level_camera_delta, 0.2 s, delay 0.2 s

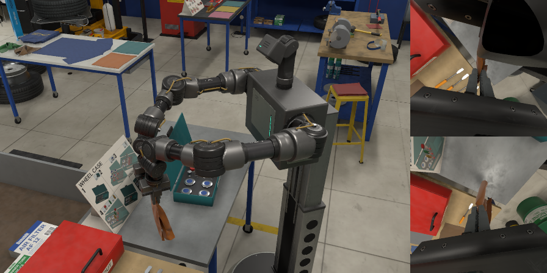R -240 1049 1227, 6 98 -16, 93 0 36, 4. L -212 1049 1157, -6 98 17, 93 0 36, 7. Base. Camera 2168, -1 54 84, 100 2 0

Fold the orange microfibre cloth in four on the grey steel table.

R488533490500504500497 L485532488500504500499 B500500500
